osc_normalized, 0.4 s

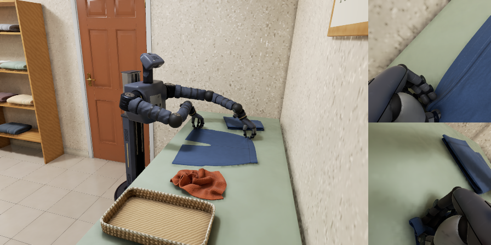R 308 261 17, 0 0 -100, 38 93 0, 17, tips 15 28 125, 21 58 126, 4 62 126, -12 59 122, -28 63 109. L 718 295 17, 0 0 -100, -100 -6 0, 16, tips 15 -30 124, 21 -60 126, 4 -61 125, -12 -59 122, -27 -65 110. Base. Camera 1200 -1357 691, -50 80 -33, 85 53 2

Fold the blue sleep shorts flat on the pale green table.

[0.013, 0.003, 0.000, 0.000, 0.000, 0.000, 1.00, 0.002, 0.028, 0.000, 0.001, -0.047, -0.007, 0.000, -0.041, -0.001, 0.000, -0.044, 0.001, -0.001, -0.045, 0.000, -0.016, -0.009, -0.001, 0.000, 0.000, 0.000, 1.00, 0.001, -0.025, 0.004, 0.001, 0.027, 0.004, 0.000, 0.035, 0.001, 0.000, 0.044, 0.001, -0.001, 0.048, 0.000, 0.000, 0.000, 0.000]
